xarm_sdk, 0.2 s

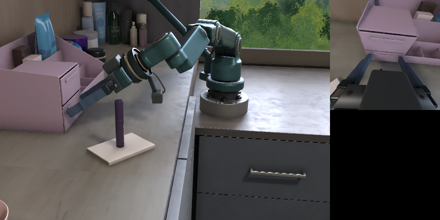R 509 50 46, 58 -58 -58, -71 -71 1, 80. Camera 889 829 369, -58 -73 -37, -79 62 1
arm.set_servo_cartesian([509.0, 50.2, 46.5, 179.5, -54.8, -44.5])
arm.set_gripper_position(850)

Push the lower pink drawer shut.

arm.set_servo_cartesian([497.4, 64.0, 59.5, 179.4, -54.8, -44.9])
